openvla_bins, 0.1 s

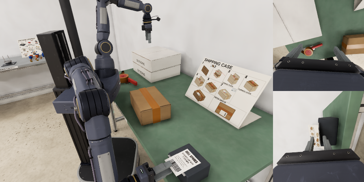R 119 289 587, 91 -27 32, 9 87 48, 30. L 94 -405 1245, 9 87 48, 10 47 -88, 110. Base. Camera 621, -9 -87 -48

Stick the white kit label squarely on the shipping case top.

130 127 128 128 128 128 69 128 128 128 128 128 128 255 128 128 128
